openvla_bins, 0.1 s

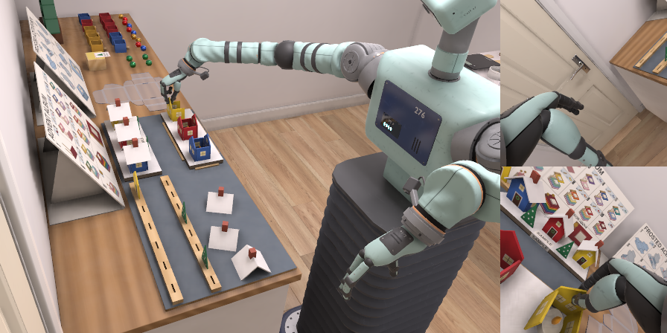R -276 -225 1518, -15 80 57, -94 7 -34, 0, tips 13 34 105, 14 45 105, 5 37 55. L 194 185 717, -8 79 60, 91 -20 37, 81, tips 13 10 103, 18 -89 104, 3 -90 105. Base. Camera 849, 8 -79 -60

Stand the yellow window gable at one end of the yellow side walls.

128 129 129 128 128 128 0 128 128 128 128 128 128 128 128 128 128 128 128 128 128 128 255 128 128 128 128 128 128 128 128 128 128 128 128
